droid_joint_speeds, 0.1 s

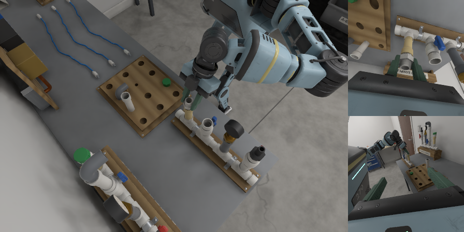R joints 53 42 17 127 -62 82 -22, 392 -231 1147, 20 96 -18, 98 -21 -1, 110. L joints 123 65 -81 117 -102 88 -123, 521 325 1025, 41 4 -91, -10 100 0, 32. Torso joints 397. Base. Camera 754 592 1637, -24 -38 -89, -79 61 -5

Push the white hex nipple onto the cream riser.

[0.03, 0.00, -0.05, -0.03, -0.02, -0.01, -0.01, 0.00, -0.11, -0.04, -0.05, -0.11, -0.02, -0.05, -0.05, 1.00, -0.001, 0.000, 0.000, 0.00]
